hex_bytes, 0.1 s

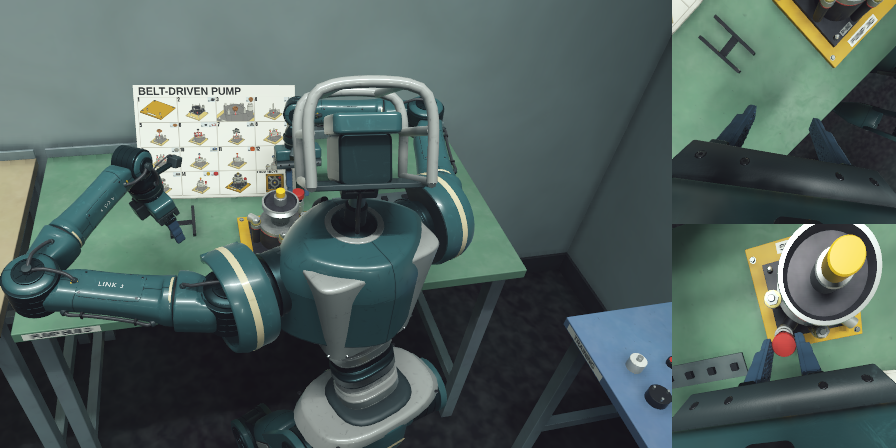R -27 967 1158, 5 97 -25, -98 0 -22, 31. L -304 920 954, 19 97 18, 68 0 -74, 75. Base. Camera 1082, 5 68 73, 100 -7 0

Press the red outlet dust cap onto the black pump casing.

81080580B800800800CFF800800800800800800518800800800
